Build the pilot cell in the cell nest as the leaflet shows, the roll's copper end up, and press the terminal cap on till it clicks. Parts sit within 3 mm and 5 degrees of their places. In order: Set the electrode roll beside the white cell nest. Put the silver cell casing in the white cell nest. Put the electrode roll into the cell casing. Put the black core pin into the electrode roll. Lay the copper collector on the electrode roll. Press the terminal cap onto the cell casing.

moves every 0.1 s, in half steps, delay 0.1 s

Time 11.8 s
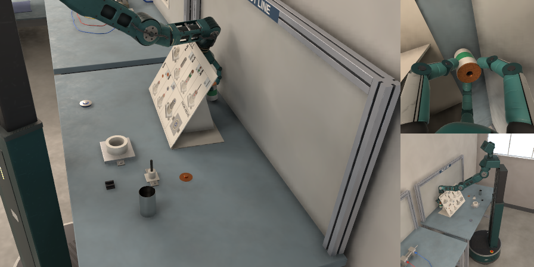C536 R518706623532595494583469454037t500475651i524514652m476514652e459636582

R511478434496510507500t500512495i482489491m519489491
R514484424496512507500
R521488417496514504500
R525494409499514501500
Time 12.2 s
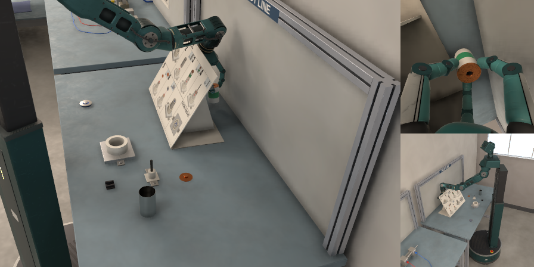C536 R520702608526596490581473448037t500475651i524514652m476514652e461639574

R528496404501514499500
R532494399501516496500
R533494401501516496500
R535492402501516496500
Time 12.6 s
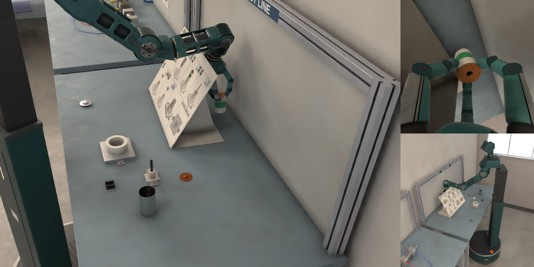C536 R526701588526596488574472439037t500475651i524514652m476514652e462642564

R533490401501516496500
R533486401503516497500
R530484401504516498500
R530480401503516500500
